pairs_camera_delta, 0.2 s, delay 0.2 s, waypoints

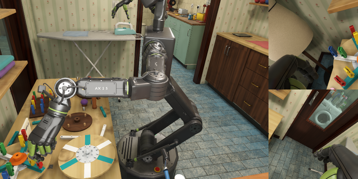R -104 -555 1461, -5 87 48, -100 -8 3, 96, tips 15 -12 123, 21 106 124, 4 106 125, -13 107 122, -28 104 102. L -290 204 624, -6 87 49, 49 -41 77, 31, tips 15 -24 124, 23 -70 125, 7 -70 125, -10 -41 66, -21 -39 60. Base. Camera 1437, 5 -87 -49

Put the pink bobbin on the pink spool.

R: position x=+0 y=+0 z=+0 | L: position x=-5 y=+102 z=+22 rotation rx=+0.2 ry=-9.0 rz=-5.3 grip=+1 thumb thumb_x=+0 thumb_y=+1 thumb_z=+0 ring ring_x=+0 ring_y=-1 ring_z=-1 little little_x=+0 little_y=+0 little_z=+0 | base forward=-1 left=+0 turn_left=+0.0
